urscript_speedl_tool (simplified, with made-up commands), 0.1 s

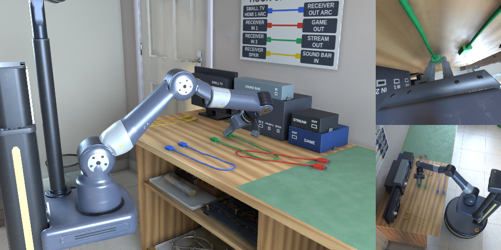R 161 452 1490, -51 66 55, -73 0 -68, 20. Base. Camera 478, 0 27 96, 100 1 0

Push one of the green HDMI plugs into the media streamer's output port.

speedl(in_tool([-0.033, -0.007, -0.108, 0.33, 0.01, 0.33]), a=5)
rq_move(254)
set_base([0.000, 0.000, 0.00])
